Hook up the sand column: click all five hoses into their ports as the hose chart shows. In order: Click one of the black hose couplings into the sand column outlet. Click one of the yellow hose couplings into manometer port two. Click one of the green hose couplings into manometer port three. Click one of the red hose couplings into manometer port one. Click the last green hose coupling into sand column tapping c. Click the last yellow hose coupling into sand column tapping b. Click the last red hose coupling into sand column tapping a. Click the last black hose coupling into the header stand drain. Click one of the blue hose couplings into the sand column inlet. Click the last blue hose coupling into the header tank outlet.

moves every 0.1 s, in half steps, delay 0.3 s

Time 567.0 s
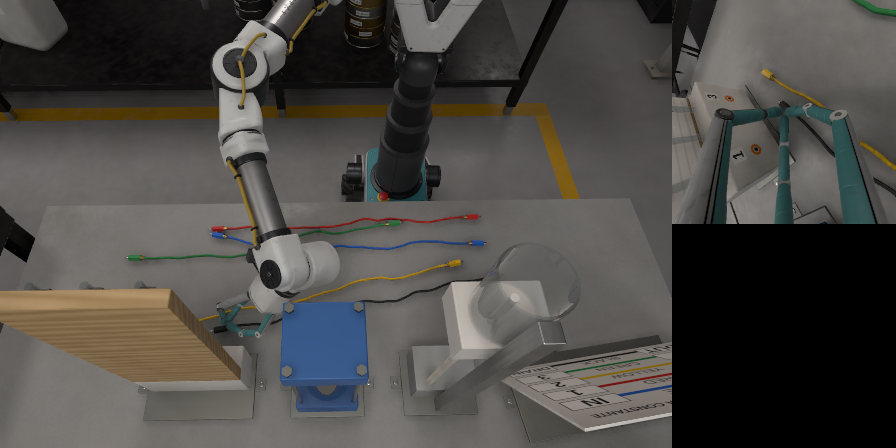C560 R443729322435575487573567514003t500491697i506504696m494504696e459637407

R503520503
R503512503
hold
hold
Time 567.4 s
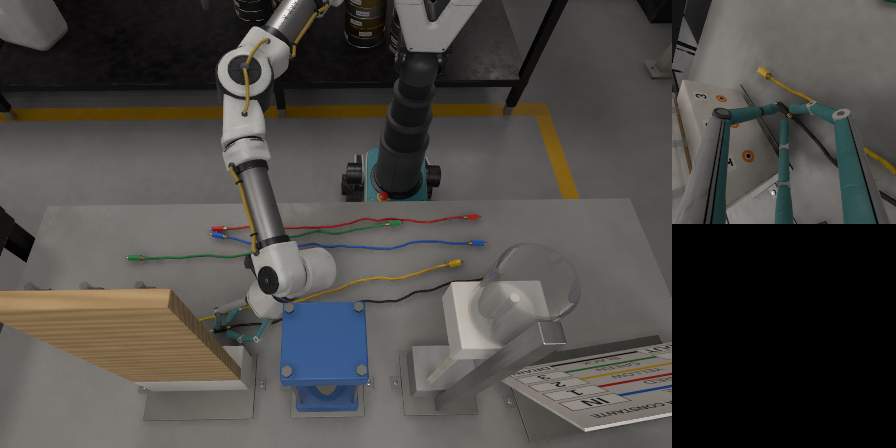C560 R441734321434574487573567515019t500484699i514508699m486508699e460640406

hold
Ri477490493m522490493
Ri477490492
Rm519491493
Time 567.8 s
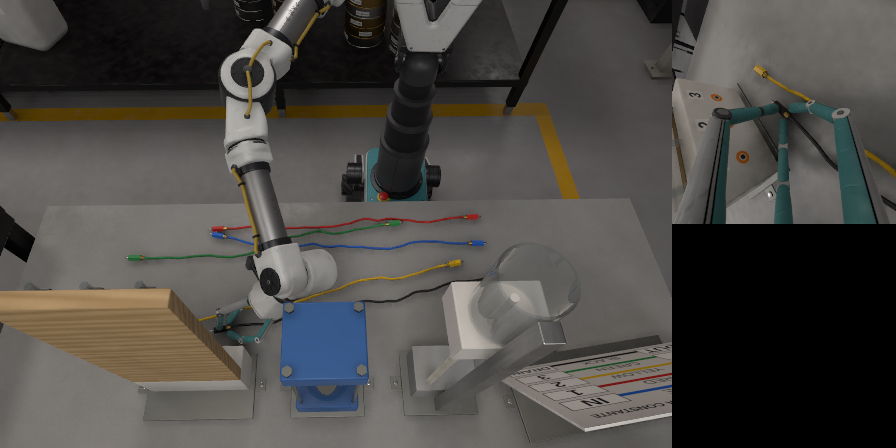C560 R441736321434574487573567515018t500484699i514506699m486506699e461641406

Ri485498495m516498495
Ri485500496m515500496
hold
hold
